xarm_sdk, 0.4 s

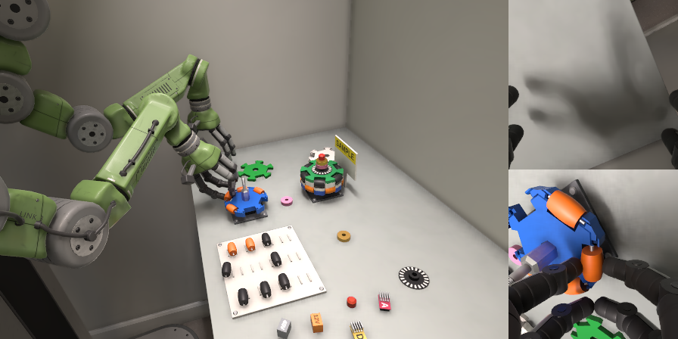R 409 76 53, 46 -3 -89, -74 53 -41, 14, tips 18 -15 146, 18 15 147, -18 8 144, -18 -7 145. L 412 297 47, 0 -1 -100, -81 58 0, 123, tips 18 70 147, 18 -69 147, -18 -69 147, -18 69 147. Base. Camera 285 -613 513, 24 83 -51, 94 -33 -10
right.set_servo_cartesian([409.3, 75.5, 52.8, -155.3, 12.8, -119.7])
right.set_gripper_position(93)
right.move_thumb(18.4, -15.0, 146.4)
right.move_index(18.4, 14.9, 146.5)
right.move_middle(-18.4, 7.9, 144.3)
right.move_ring(-18.4, -7.1, 144.6)
left.set_servo_cartesian([411.7, 297.0, 46.7, -179.9, -0.3, -125.4])
left.set_gripper_position(826)
left.move_thumb(18.4, 69.5, 146.7)
left.move_index(18.4, -69.0, 147.0)
left.move_middle(-18.4, -69.4, 147.1)
left.move_ring(-18.4, 69.1, 146.6)
base.move(0.0, 0.0, 0.0)

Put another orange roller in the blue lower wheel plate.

right.set_servo_cartesian([408.7, 75.4, 49.5, -155.3, 12.7, -119.7])
right.set_gripper_position(1)
right.move_thumb(18.4, -14.5, 145.9)
right.move_index(18.4, 12.4, 146.0)
right.move_middle(-18.4, 7.3, 144.1)
right.move_ring(-18.4, -6.4, 144.4)
left.set_servo_cartesian([411.6, 297.0, 46.8, -179.9, -0.3, -125.4])
left.set_gripper_position(824)
left.move_thumb(18.4, 69.4, 146.8)
left.move_index(18.4, -68.9, 147.1)
left.move_ring(-18.4, 69.5, 146.6)
base.move(0.0, -0.1, 0.0)
